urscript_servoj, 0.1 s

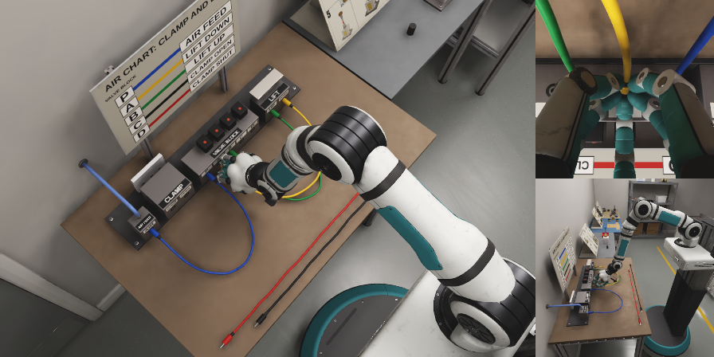R joints 0 64 101 0 -26 -36, 701 -1 908, 66 0 -75, 61 59 53, 8, tips 0 -14 147, 15 -2 147, 6 9 145, -7 9 145, -10 -4 145. Torso joints 892. Base. Camera 240 367 2264, 25 -28 -93, -75 -66 0
servoj([0.0030, 1.1121, 1.7708, -0.0036, -0.4589, -0.6262])
rq_move(242)
set_thumb([0.000, -0.014, 0.147])
set_index([0.015, -0.002, 0.147])
set_middle([0.006, 0.009, 0.145])
set_ring([-0.007, 0.009, 0.145])
set_little([-0.010, -0.004, 0.145])
set_torso([0.892])
set_base([0.000, 0.000, 0.0000])

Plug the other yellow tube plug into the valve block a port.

servoj([0.0032, 1.1151, 1.7575, -0.0036, -0.4511, -0.6262])
rq_move(255)
set_thumb([0.000, -0.010, 0.144])
set_index([0.006, -0.002, 0.143])
set_middle([0.004, 0.005, 0.143])
set_ring([-0.004, 0.005, 0.143])
set_little([-0.007, -0.002, 0.143])
set_base([0.000, 0.000, 0.0001])
